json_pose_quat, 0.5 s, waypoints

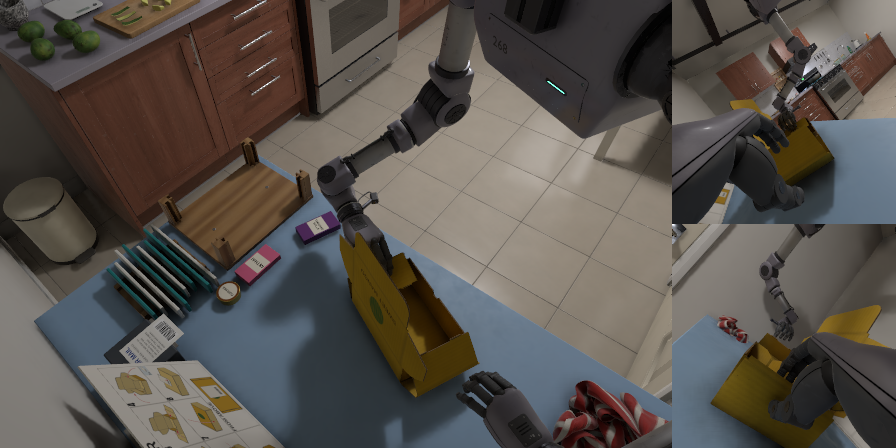R 261 -85 69, 0 66 -75, -1 75 66, 31, tips 15 24 124, 23 70 126, 5 71 126, -13 70 122, -33 71 109. L 234 279 126, 3 -54 -84, -6 84 -54, 58, tips 15 -11 125, 24 -83 125, 5 -83 125, -14 -83 121, -36 -84 110. Base. Camera 545 431 963, -21 -60 -78, -92 40 -6
{"right": {"position": [0.261, -0.085, 0.069], "rotation": [0.002, -0.005, 0.936, 0.353], "gripper": 0.031, "thumb": [0.015, 0.024, 0.124], "index": [0.023, 0.070, 0.126], "middle": [0.005, 0.071, 0.126], "ring": [-0.013, 0.070, 0.122], "little": [-0.033, 0.071, 0.109]}, "left": {"position": [0.234, 0.279, 0.126], "rotation": [0.008, -0.032, 0.959, -0.281], "gripper": 0.058, "thumb": [0.015, -0.011, 0.125], "index": [0.024, -0.083, 0.125], "middle": [0.005, -0.083, 0.125], "ring": [-0.014, -0.083, 0.121], "little": [-0.036, -0.084, 0.110]}, "base": [0.000, 0.000, 0.000]}

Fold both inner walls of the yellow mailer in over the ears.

{"right": {"position": [0.260, -0.086, 0.064], "rotation": [0.001, -0.004, 0.938, 0.347], "gripper": 0.016, "index": [0.023, 0.065, 0.125], "middle": [0.005, 0.062, 0.123], "little": [-0.033, 0.070, 0.109]}, "left": {"position": [0.236, 0.263, 0.089], "rotation": [0.007, -0.032, 0.953, -0.300], "gripper": 0.059, "thumb": [0.015, -0.010, 0.125], "middle": [0.005, -0.084, 0.125], "ring": [-0.014, -0.084, 0.121], "little": [-0.036, -0.083, 0.109]}}
